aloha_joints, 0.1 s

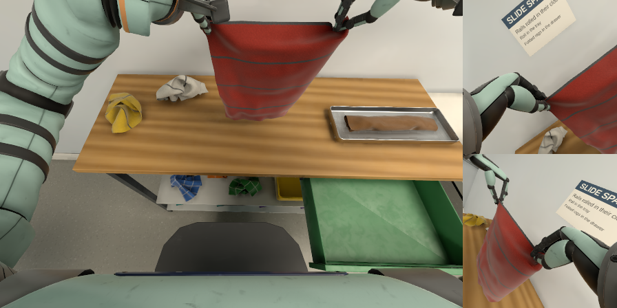R joints 158 92 -144 121 -54 20 173, 471 -193 1183, 20 38 -90, 77 51 38, 0, tips 11 40 101, 19 40 103, 3 45 105. L joints 78 37 -33 127 164 135 -158, 481 42 1184, 41 -22 -89, -90 3 -43, 0, tips 13 -31 106, 18 -42 106, 4 -37 105. Torso joints 249. Base. Head 0 55. Camera 124 -1 1356, 47 0 -88, 0 -100 0
[1.360, 0.646, -0.575, 2.218, 2.858, 2.348, -2.762, 0.00, 0.013, -0.031, 0.106, 0.018, -0.042, 0.106, 0.004, -0.037, 0.105, 2.765, 1.607, -2.516, 2.120, -0.950, 0.352, 3.025, 0.00, 0.011, 0.040, 0.101, 0.019, 0.040, 0.103, 0.003, 0.045, 0.105, 0.249, 0.000, 0.000, 0.000, -0.002, 0.959]

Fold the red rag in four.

[1.359, 0.647, -0.574, 2.219, 2.857, 2.349, -2.763, 0.00, 0.016, -0.059, 0.094, 0.016, -0.025, 0.098, 0.004, -0.030, 0.101, 2.772, 1.605, -2.521, 2.118, -0.952, 0.356, 3.024, 0.00, 0.015, 0.052, 0.096, 0.017, 0.032, 0.100, 0.004, 0.038, 0.102, 0.249, 0.000, 0.000, 0.000, -0.002, 0.959]
